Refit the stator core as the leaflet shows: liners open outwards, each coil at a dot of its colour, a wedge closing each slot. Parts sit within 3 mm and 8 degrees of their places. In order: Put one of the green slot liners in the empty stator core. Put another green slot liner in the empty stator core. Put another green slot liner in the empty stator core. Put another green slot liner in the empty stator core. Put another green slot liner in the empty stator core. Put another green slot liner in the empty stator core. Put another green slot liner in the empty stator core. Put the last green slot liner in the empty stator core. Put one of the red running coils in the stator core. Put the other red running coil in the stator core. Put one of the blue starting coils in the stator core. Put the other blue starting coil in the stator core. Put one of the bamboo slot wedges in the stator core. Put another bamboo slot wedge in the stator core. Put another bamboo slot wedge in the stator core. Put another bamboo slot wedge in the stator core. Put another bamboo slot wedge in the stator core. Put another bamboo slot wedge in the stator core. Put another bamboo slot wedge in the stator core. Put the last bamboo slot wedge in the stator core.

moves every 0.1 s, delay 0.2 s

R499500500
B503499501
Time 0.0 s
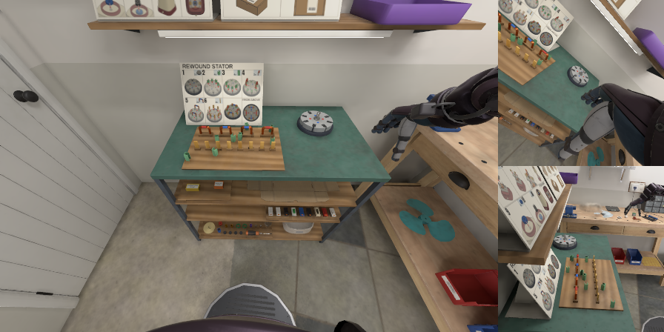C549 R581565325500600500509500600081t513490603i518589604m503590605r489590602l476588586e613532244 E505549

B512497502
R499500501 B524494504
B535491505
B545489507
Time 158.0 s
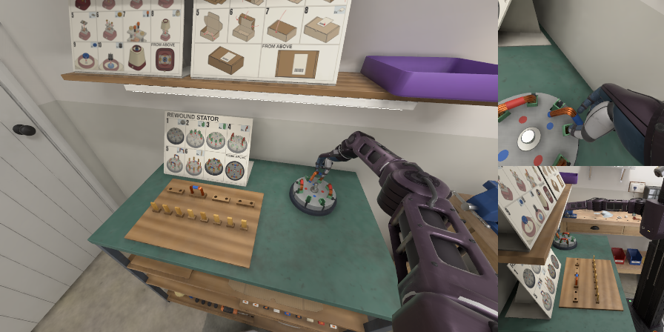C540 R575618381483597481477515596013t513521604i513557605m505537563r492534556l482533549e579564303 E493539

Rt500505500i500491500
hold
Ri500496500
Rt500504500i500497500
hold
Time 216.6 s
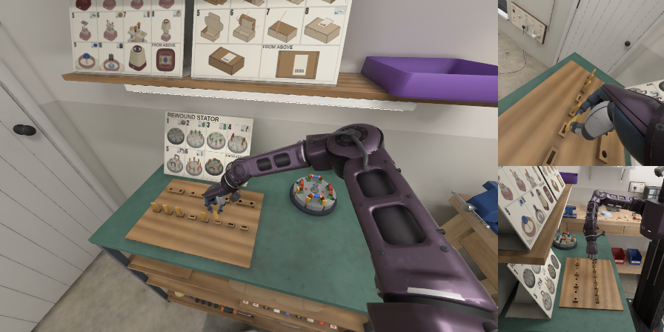C540 R471617334496598483403500523006t513526604i514551605m505537557r492533551l482533546e549545313 E493539

R499485499t501505499r500501499l500501499
R499496499
hold
hold
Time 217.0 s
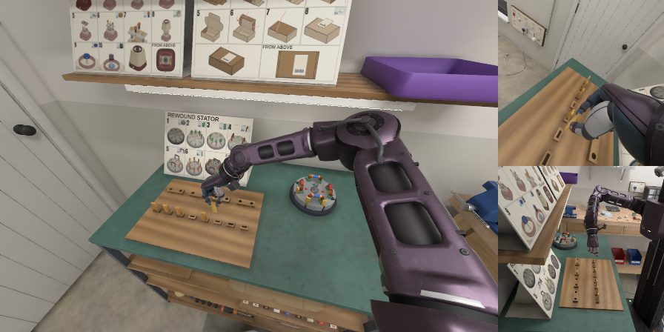C540 R471608334496598483403500523006t513526604i514551605m505537556r492535550l482534545e551539312 E493539

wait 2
R500499501500501499500
R503498505500504499500
R507497510500509498500e507501499
R513495517500514497500e513505499
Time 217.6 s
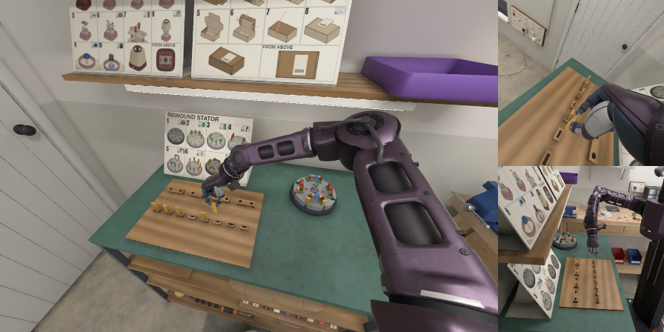C540 R471608334496598483403500523006t513526604i514551605m505537556r492535550l482534545e551539312 E493539

R520494524499519496500e516506498
R527494531498525496500e519507497
R536495536498531496500e524511496
R546495542497538495500e527516495
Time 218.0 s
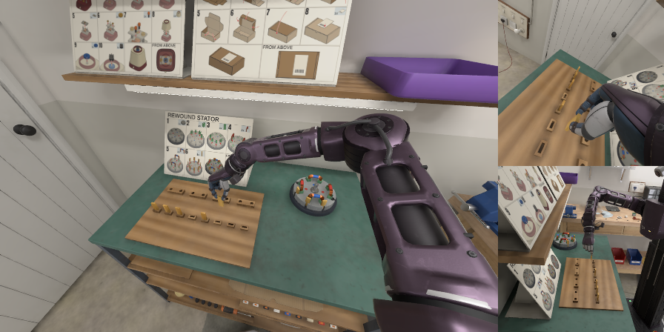C540 R476606341497598482409504540006t513526604i514551605m505537556r492535550l482534545e555540311 E493539

R558495547496545495500e529519493
R571496550494552496500e527521493
R582498548494557497500e527523491
R591499542494560498500e525520490
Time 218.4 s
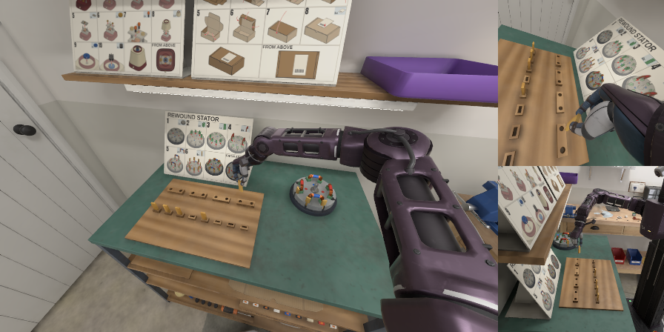C540 R495604358493598480441512580006t513526604i514551605m505537556r492535550l482534545e565546309 E493539

R594499533494559499500e522518490
R587499522495553500500e518515491
R574499513496545500500
R551499506497531500500
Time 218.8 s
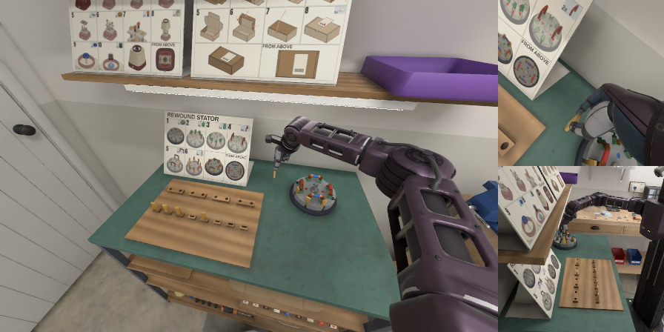C540 R530603375478596482517521596006t513526604i514551605m505537556r492535550l482534545e575554305 E493539

R525499501499515500500
R507499499500505500500
hold
hold
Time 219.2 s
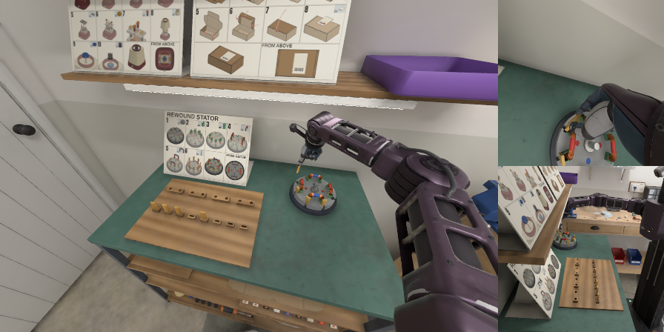C540 R552603380471595490558526577006t513526604i514551605m505537556r492535550l482534545e579556303 E493539

hold
R499509499500499499500
R499517498
R499519498
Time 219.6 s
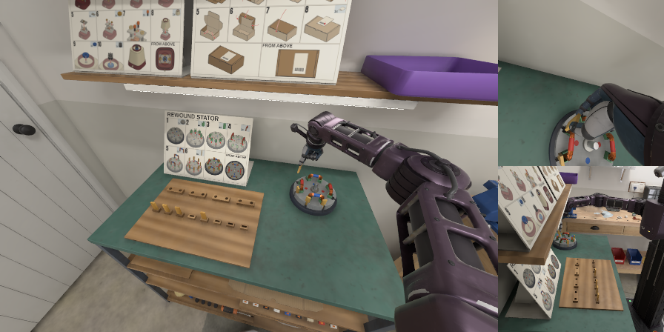C540 R553603380471595490559526577006t513526604i514551605m505537556r492535550l482534545e580556303 E493539

R499514499
R499508499
hold
hold
